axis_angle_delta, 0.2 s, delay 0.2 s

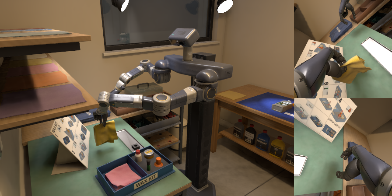R 417 -401 963, 0 0 -100, 93 -37 0, 50, tips 15 14 124, 23 79 126, 6 79 125, -9 41 66, -21 39 59. L 593 -115 986, 1 -3 -100, 8 100 -3, 3, tips 15 -39 123, 23 -57 125, 5 -57 124, -10 -43 56, -22 -42 51. Base. Camera 955 988 1576, -49 -80 -35, -85 53 -3

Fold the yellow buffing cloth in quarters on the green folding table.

right gripper: 5.0; thumb: 0.0 0.0 0.0; index: 0.0 0.0 0.0; middle: 0.0 0.0 0.0; ring: 0.0 0.0 0.0; little: 0.0 0.0 0.0
left position: 0.1 0.4 -0.1; rotation: 0.12 0.12 0.98 0.5; gripper: 0.0; thumb: 0.3 -2.1 -0.9; index: -0.2 1.1 -0.5; middle: 0.0 1.0 -0.5; ring: -0.1 0.0 0.0; little: 0.1 0.0 0.0
base: 0.0 0.0 0.0
